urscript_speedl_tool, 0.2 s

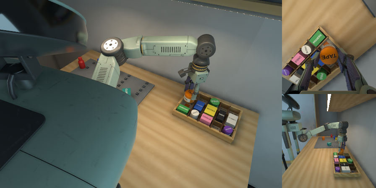R 243 568 568, 0 100 0, -18 0 98, 52. Base. Camera 677, 0 71 70, 100 0 0

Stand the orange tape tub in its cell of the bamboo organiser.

speedl(in_tool([0.006, -0.005, 0.073, 0.00, 0.00, 0.00]), a=5)
rq_move(166)
set_base([0.000, 0.000, 0.00])
